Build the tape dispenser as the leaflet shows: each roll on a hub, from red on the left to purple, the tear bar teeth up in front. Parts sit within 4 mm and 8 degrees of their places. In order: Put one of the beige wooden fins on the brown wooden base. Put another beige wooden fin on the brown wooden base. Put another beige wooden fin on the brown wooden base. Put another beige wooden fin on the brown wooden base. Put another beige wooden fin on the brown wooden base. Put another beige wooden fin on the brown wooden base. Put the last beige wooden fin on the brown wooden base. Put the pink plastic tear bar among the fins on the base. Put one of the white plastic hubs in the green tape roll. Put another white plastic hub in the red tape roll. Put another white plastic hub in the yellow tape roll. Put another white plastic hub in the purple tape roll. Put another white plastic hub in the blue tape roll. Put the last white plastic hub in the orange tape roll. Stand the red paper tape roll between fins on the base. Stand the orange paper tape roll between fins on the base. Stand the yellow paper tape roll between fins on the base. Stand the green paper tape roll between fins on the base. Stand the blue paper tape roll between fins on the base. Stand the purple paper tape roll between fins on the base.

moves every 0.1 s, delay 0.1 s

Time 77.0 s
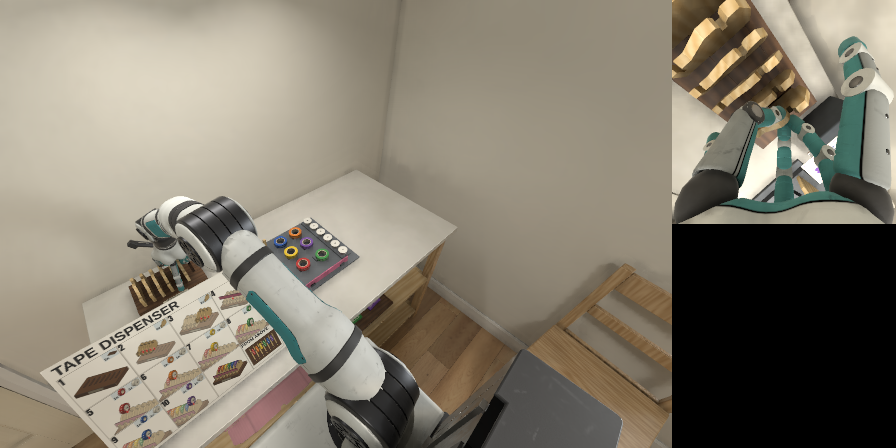C543 R363681402476593528576500565005t500490646i590471645m506508646r494509645l406470644e451577330

R500504502496500496500
R499506503495500496500
R500507502496500497500
R502508500
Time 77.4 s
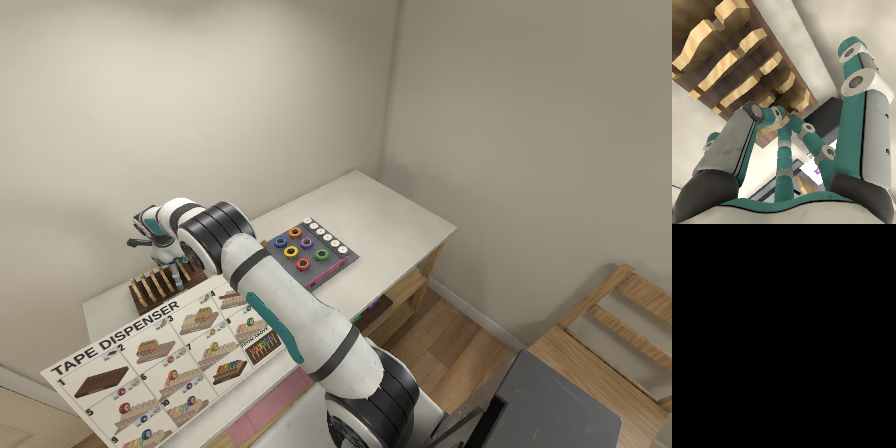C543 R362682403480595523576501565005t500490645i590471645m507508646r495509645l406470644e450581331

R502509500
R503509499499500499500
hold
hold
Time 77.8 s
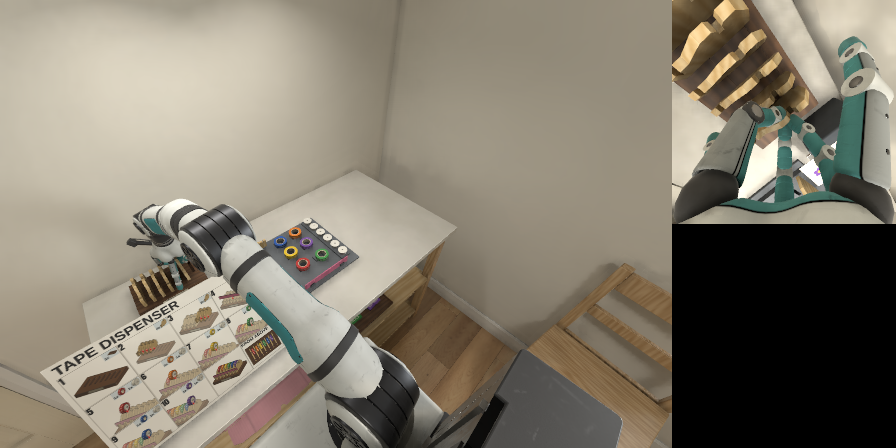C542 R361682403480595522576501565005t500490645i590471645m507508646r495509645l406470644e449583332

R504499499500500500500
R504491498501500501500
R503484498502500502500
R502479499503500502500
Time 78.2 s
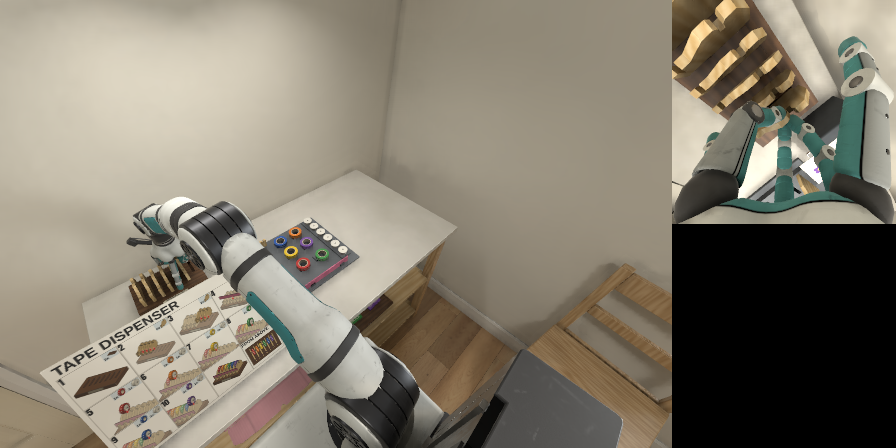C543 R362680402479595523576501565005t500490645i590471645m506508646r495509645l406470644e450581331

R502486499
R502494499
Ri499500500m488480484r510482486
hold
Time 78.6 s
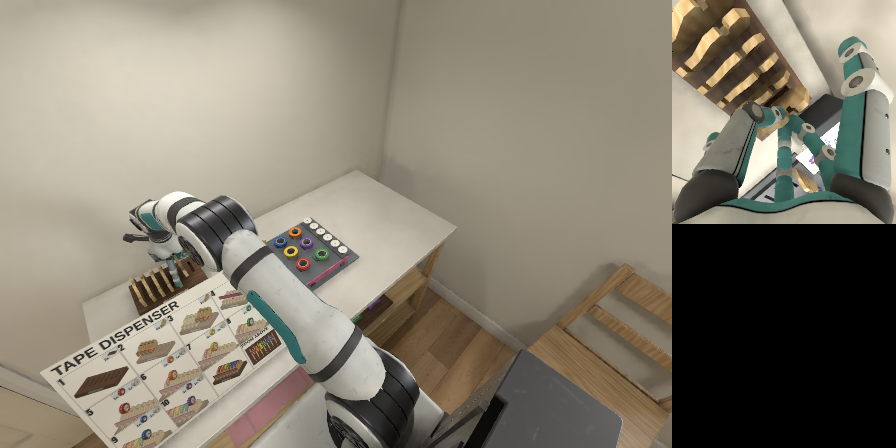C543 R362675402478594525576500565005t500490645i590471645m506508646r495509645l406470644e451576330

hold
R502503499503501502500
R502508498505501504500
R502510497503501504500
